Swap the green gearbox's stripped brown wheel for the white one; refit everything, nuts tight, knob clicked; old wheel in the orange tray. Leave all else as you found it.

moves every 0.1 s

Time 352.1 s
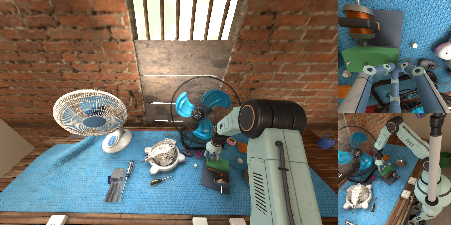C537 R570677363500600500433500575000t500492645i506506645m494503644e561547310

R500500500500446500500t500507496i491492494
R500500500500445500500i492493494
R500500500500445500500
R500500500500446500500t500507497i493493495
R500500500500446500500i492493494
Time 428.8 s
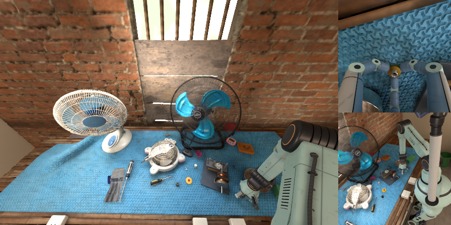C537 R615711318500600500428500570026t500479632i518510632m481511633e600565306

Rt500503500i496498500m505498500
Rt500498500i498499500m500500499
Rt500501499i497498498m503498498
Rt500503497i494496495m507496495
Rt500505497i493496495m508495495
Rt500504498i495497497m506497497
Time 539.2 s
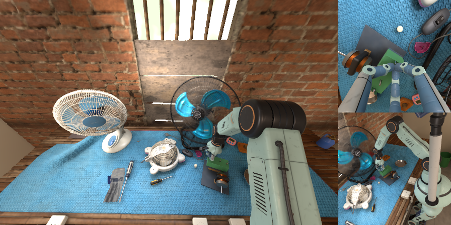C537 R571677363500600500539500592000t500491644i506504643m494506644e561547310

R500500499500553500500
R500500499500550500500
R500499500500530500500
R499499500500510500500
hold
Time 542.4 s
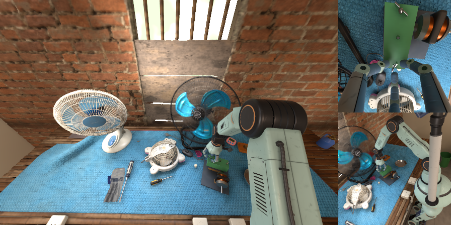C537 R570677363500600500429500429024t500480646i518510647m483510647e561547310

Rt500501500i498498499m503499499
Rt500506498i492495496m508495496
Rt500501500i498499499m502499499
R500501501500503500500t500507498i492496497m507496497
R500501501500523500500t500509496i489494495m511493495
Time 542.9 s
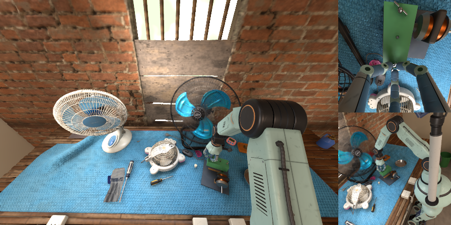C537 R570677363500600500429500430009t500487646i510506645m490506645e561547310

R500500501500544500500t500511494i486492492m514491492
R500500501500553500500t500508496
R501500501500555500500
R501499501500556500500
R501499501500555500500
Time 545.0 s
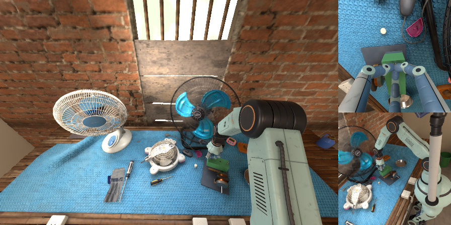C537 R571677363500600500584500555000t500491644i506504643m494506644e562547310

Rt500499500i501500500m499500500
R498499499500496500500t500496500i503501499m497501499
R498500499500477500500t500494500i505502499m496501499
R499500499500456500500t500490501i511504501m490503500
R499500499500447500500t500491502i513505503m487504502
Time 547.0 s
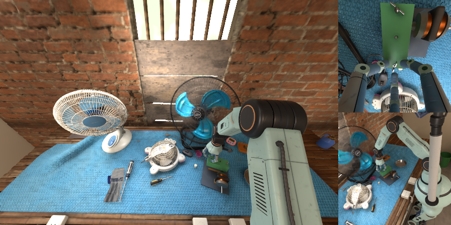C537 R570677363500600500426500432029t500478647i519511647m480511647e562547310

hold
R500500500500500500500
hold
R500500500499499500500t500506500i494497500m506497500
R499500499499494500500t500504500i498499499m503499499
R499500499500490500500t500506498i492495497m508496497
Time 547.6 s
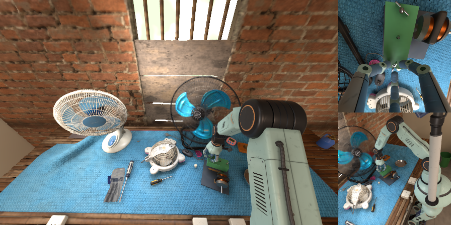C537 R570677363500600500432500427021t500482647i516510646m484510646e561547310

R499500499500493500500t500505500i495497500m505497500
Ri497498501m503498501
Rt500503501i498499501m502499501
R500500500500504500500t500501500i499499500m501499500
R500500501500523500500t500506497i492495496m508495496
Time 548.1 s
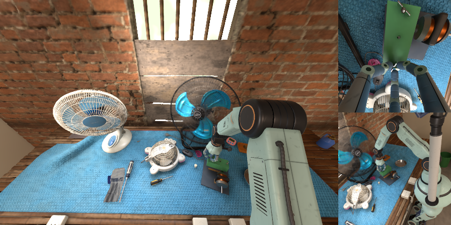C537 R570677363500600500429500429011t500487647i512507646m488507646e561547310

R500500501500544500500t500502500i498498500m503498500
R500501501500554500500t500504498i495497497m505496497
R500500501500556499500t500507497i492496495m509493494
R500500501500556499500t500511494i487493491m514490490
R500500501500555500500i490494494m512491492
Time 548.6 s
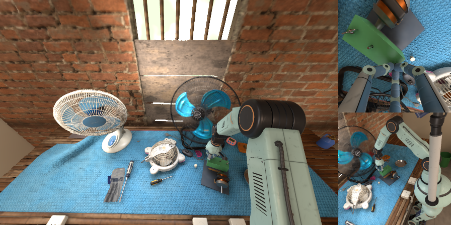C537 R570677363500600500403500524000t500491645i506503643m494506644e561547310

R501500500500555500500t500510495i490494494
R501500500500556500500
R501500500500556500500
R501500500500556500500m511491493
R500500500500556500500i489494493
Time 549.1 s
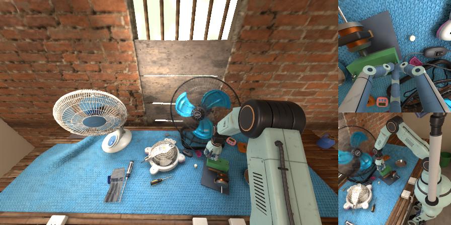C537 R570677364500600500474500597000t500491645i506503643m494506644e562547310

R500500499500556500500
R500500499500555500500
R500500499500556500500
R500500499500557500500
R500500499500552500500i490494494
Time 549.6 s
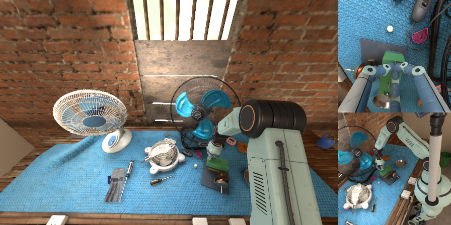C537 R571677363500600500571500570000t500492645i505504643m494506645e562547310

R499500499500532500500
R499500500
hold
Rt500508496m510492493
Rt500506497i493495496m507494495
R498500500500500500500t500502499i497498499m503498499
R498499499t500499500i501501500m499500500
R498500499t500497500i503501500m497501500
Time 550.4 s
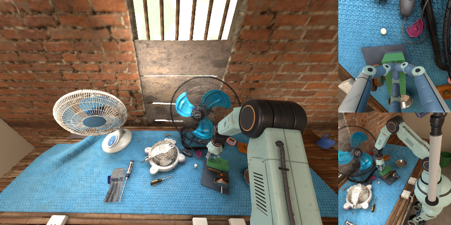C537 R571677363500600500583500555002t500491645i506505644m494508645e562547310

R498500499500496500500t500495500i504502500m496501500
R499500499500476500500t500488500i512505501m488504500
R499500500500455500500t500490501i514506502m486504501
R499500500500448500500t500493501i515506502m488503501
R500500500500446500500t500497501i511504501m496501501
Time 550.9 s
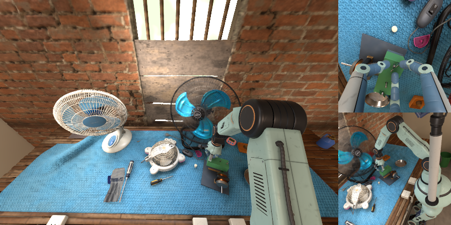C537 R570677363500600500542500591028t500479646i520512646m481512646e561547310

R500500500500445500500i502500501
R500500500499445500500i497499500
R500500500499445500500i495498500
R500500500500446501500
R500500500500445501500
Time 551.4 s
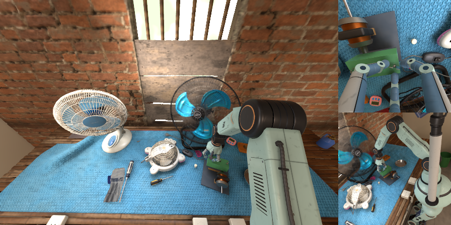C537 R570677363500600500443500582029t500478646i520512646m480512646e562547310

R500500500500446500500
R500500500500447500500
R500500500500445500500
R500500500500446500500
R500500500500445501500
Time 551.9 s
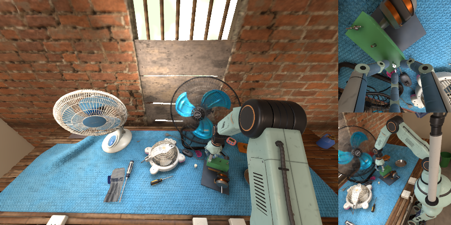C537 R570677363500600500400500492029t500478646i519511646m480512646e561547310

R500500500500447501500
R500500500501449500500
R500500500501468500500
R500500500500489500500
hold
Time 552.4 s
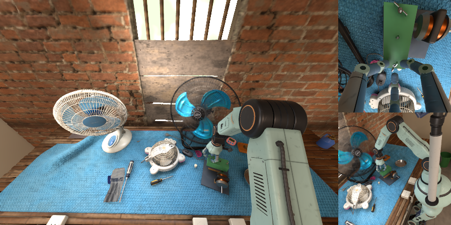C537 R570677363500600500428500431029t500478646i519511646m480512646e562547310

hold
R499501499500501500500t500511500i490494500m509494500
hold
R499500499500501500500t500505500i493496500m507496500
R500500500t500504498i495497497m506497497
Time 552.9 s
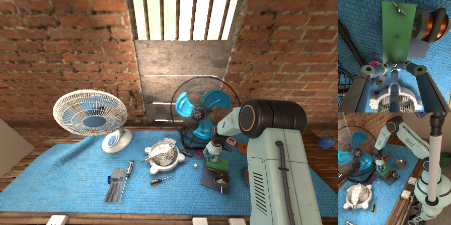C537 R570677363500600500427500432011t500487647i511507647m488507647e561547310

Rt500502500i498499500m503499500
R500500500500504500500t500505498i495497497m505497497
R500500500500523500500t500508496i489494494m510494494
R500501501500543500500t500511494i485491491m514491491
R500500501500553500500i489493493m511491492
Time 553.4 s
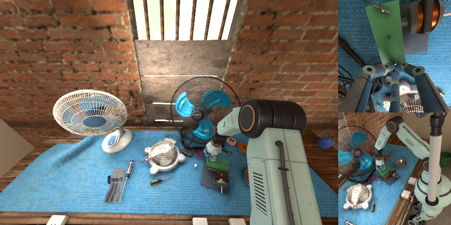C537 R570677363500600500408500460001t500491645i506504644m493506644e562547310

R500500501500554499500i491494494m510491493
R500500501500555499500
R501500501500555500500
R501500501500554500500m509491494
R501500500500554500500
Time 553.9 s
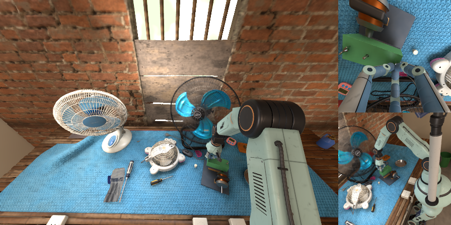C537 R570677363500600500419500559000t500491645i506504644m494505644e561548310

R501500500500554500500
R501500500500554500500
R501500500500554500500
R501500499500555500500
R501500499500554500500t500510495i491493494m509490493
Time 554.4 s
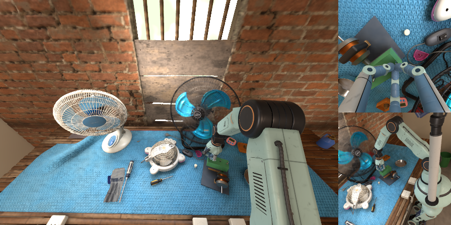C537 R571677364500600500499500600000t500491645i506504644m494505644e562548310

R500500499500553500500
R500500499500555500500
R500500499500551500500
R500500500500531500500
R499500500500511500500m508489493
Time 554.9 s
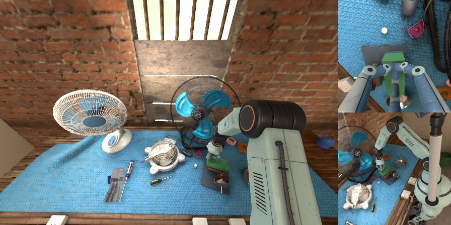C537 R571677363500600500582500557000t500492645i506504644m494505644e562548310

R499500500
hold
Rt500507496i493495496m507493495
Rt500503499i498498499m502497499
R498499499t500499500i501500500m499501500
Rt500497500i503501500m497501500
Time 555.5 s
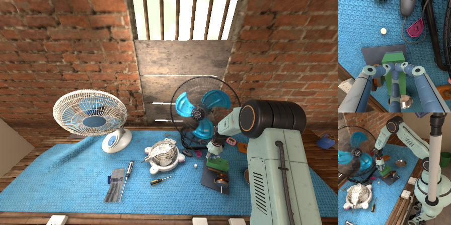C537 R571677363500600500583500555002t500491645i506505645m493507645e562547310

R498500499500496500500t500495500i504502500m496501500
R499500499500477500500t500488501i512505501m489504501
R499500500500456500500i514506501m486504501
R499500500500447500500i514505501m488504501
R500500500500446500500t500497501i511503502m496501501
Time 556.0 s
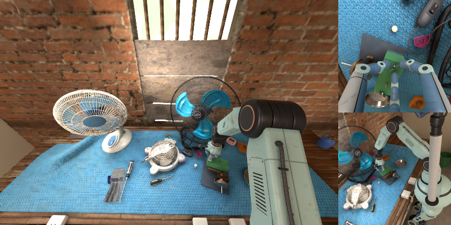C537 R570677363500600500542500591028t500479646i519512645m480511646e562547310

R500500500500446501500i502500501
R500500500500445501500i498499501
R500500500500446500500i496498500
R500500500500447500500i497499500
R500500500500446500500
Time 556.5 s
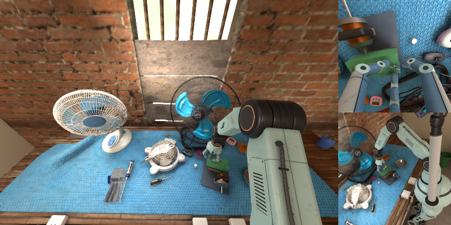C537 R570677363500600500444500583030t500478647i521511647m480511646e562547310

R500500500500445500500
R500500500500446500500
R500500500500447500500
R500500500500447500500
R500500500500445500500
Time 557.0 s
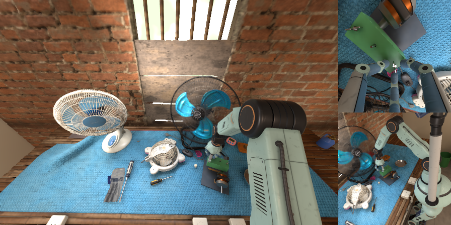C537 R571677363500600500400500505029t500478647i520511647m480511646e562547310

R500500500500445500500
R500500500500449500500
R500500500500469500500
hold
hold
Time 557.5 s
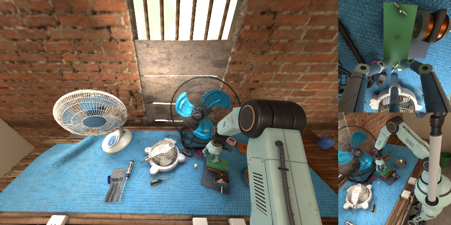C537 R571677363500600500427500431029t500478647i520511647m480511646e562547310

hold
R499500499500503501500t500511500i490494500m510495500
R499500498500506501500
Rt500502499i498499499m502499499
Rt500506497i492495496m508495496
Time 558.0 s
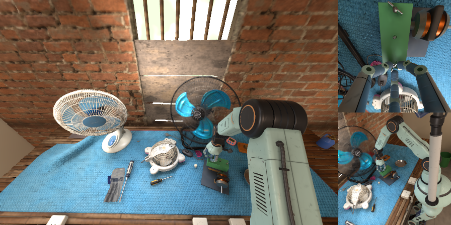C537 R570677363500600500424500435012t500487647i512507647m488507647e562547310

R499501500t500503499i497498499m503498499
R499501500500504500500t500509498i491495497m509495497
R500500501500523500500t500510496i488493494m512493494
R500500501499543500500t500511494i486492491m513492492
R500500501499551500500t500511494i489493493m511491492
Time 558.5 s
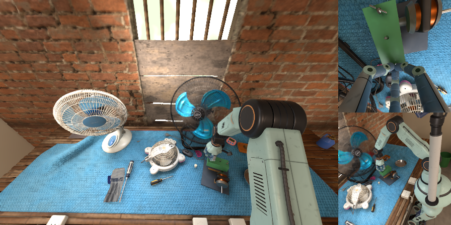C537 R570677363499600500411500455001t500491645i506504644m494506644e562547310

R500500501500553499500m510491493
R500500500500554499500
R500500500500554500500
R501500500500553500500m509490493
R501500500499553500500
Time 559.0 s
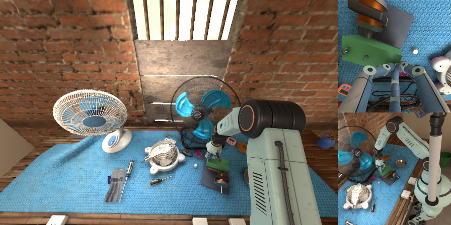C537 R570677363500600500420500561000t500492645i506504644m494505644e561547310

R501500500499553500500
R501500500500553500500
R501500499500554500500
R501500499500553500500
R500500499500553499500
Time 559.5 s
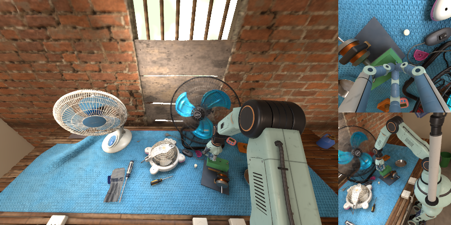C537 R571677363500600500500500600000t500492645i506504644m494505644e562548310

R500500499500553499500
R500500499500553500500i491492494m508489493
R500500499500549500500
R500500499500530500500
R500500499500510500500
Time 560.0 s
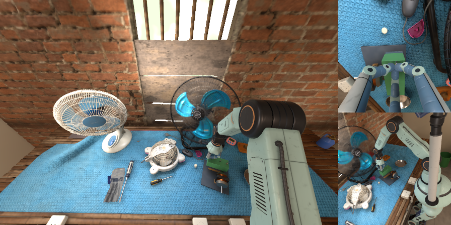C537 R571677363500600500582500557000t500492645i506504644m494505644e562548310

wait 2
R498500499t500507496i493495496m506493495
Rt500503499i498498499m502497499
R498500499500500500500t500499500i501500500m499500500
R498500499500496500500t500496500i503501500m497501500
R499500499500477500500t500494500i504502500m496501500
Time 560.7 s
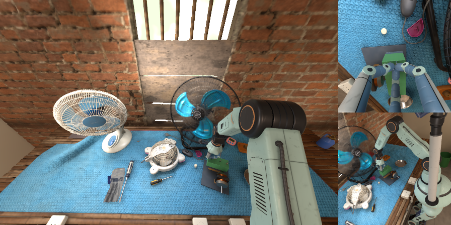C537 R571677363500600500583500556003t500491645i507506645m493507645e562547310

R499500499500456500500t500488501i512505501m488504501
R499500500500447501500i514505501m486505501
R499500500500445501500t500493501i515504501m491503501
R500500500500445500500i512501501m497501501
R500500500500446500500i504500501
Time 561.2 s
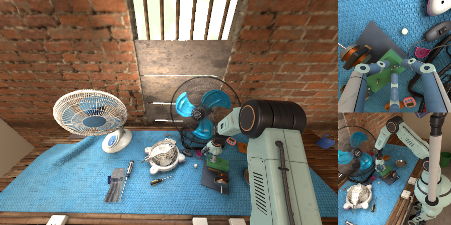C537 R571677363500600500512500599030t500479646i521512646m480511646e562547310

R500500500500446501500i498499501
R500500500500446501500t500499500i495499500
R500500500501446500500i496499500
R500500500501447500500
R500500500500447500500
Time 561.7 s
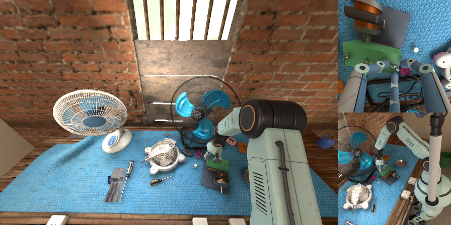C537 R571677363500600500421500561029t500478646i520512646m481511646e562547310

R500500500500445500500
R500500500500446500500
R500500500500446500500
R500500500500446500500
R500500500500449500500
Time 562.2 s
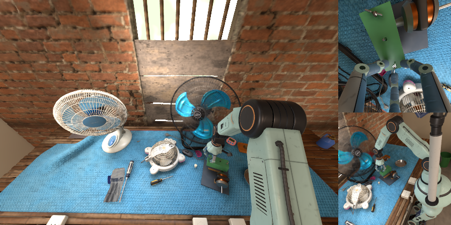C537 R571677363500600500407500463029t500477646i520512646m481511646e562547310

R500500500500469500500
R500500500500489500500
hold
hold
R499500499500498500500t500505500i495497500m505497500
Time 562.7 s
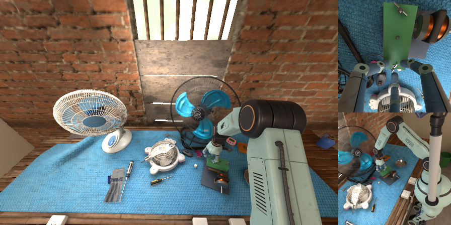C537 R571677363500600500428500431029t500477646i520512646m481511646e562547310

R498500499500496500500t500511500i490494500m510494500
Rt500511500
Rt500503499i495497498m505497498
Rt500503500i497498500m503499500
R500500500500504500500t500504498i495497497m505497497
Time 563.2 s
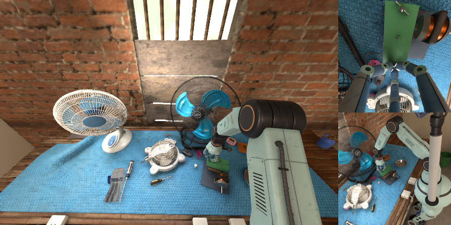C537 R570677363500600500430500428009t500487646i511506646m489506646e561547310

R500500500500523500500t500509496i489494494m511493494
R500500501500544500500t500512494i485491490m516490490
R500500501500554500500i489493493m513490492
R500500501500554500500m511491492
R500500500500555500500i489493493
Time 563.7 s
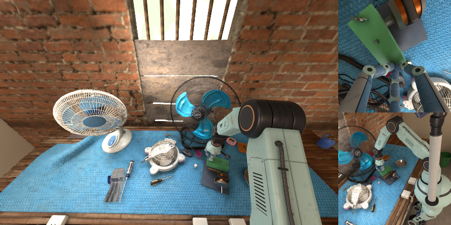C537 R570677363500600500401500486000t500491645i506503644m494505645e561547310

R500500500500555500500
R501500500499556500500
R501500500499556500500
R501500500500555500500
R501500500500554500500m510491493
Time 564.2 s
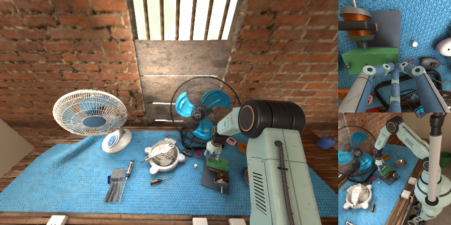C537 R570677363500600500439500579000t500491645i506503644m494505644e562548310

R500500499500555500500
R500500499500555500500
R500500499499555500500
R500500499499556500500t500509495m509490493
R500500499500554500500
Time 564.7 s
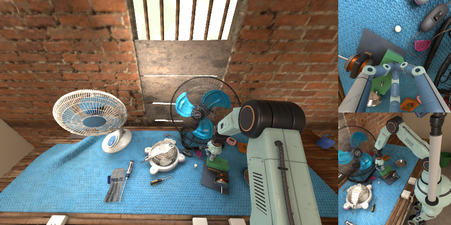C537 R571677363500600500547501588000t500492645i506504644m494505645e562548310

R500500499500552499500
R499500499500532500500
R499500500500511500500
hold
Rt500508496m508490494
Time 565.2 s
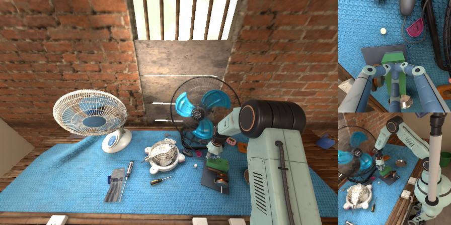C537 R571677363500600500584500555000t500491645i506504644m494505645e562548310

Rt500506497i492494495m506493495
R498500499t500502499i497498498m502497498
Rt500499500i501501500m499500500
R498500499t500497500i503501500m497501500
R498500499500495500500t500495500i504502500m496501500
R498500499500476500500t500488501i512505501m488504501
R499500500500456500500i514505502m486504501
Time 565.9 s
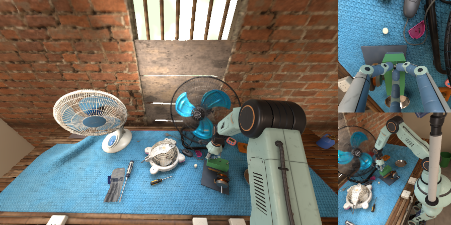C537 R570677363500600500575500566011t500485645i510508644m490509645e562547310

R500500500500447501500i515505502m487504501
R500500500500446501500t500497501i511503502m495501501
R500500500501447500500i502501501m500500501
R500500500501446500500i497499500
R500500500500445500500
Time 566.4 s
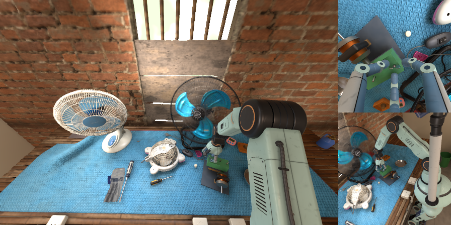C537 R570677363500600500483500598032t500478647i523513647m479512647e562547310

R500500500500446500500
R500500500500447500500i498499500
R500500500500446500500
R500500500500446500500
R500500500500447500500
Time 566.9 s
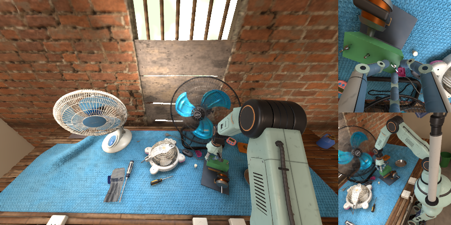C537 R570677363500600500407500536029t500478647i520511646m480511647e562547310

R500500500500445500500
R500500500500446500500
R500500500500446500500
R500500500500449500500
R500500500500469500500
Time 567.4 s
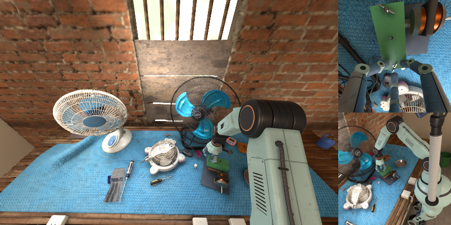C537 R571677363500600500421500439029t500478647i519511646m480511647e562547310

R500500500500490500500
hold
R500500500500500500500
hold
Rt500506500i495497500m506497500
R499500499500503500500t500504500i498499500m503499499
R498500499500505500500t500506498i493496497m508495497
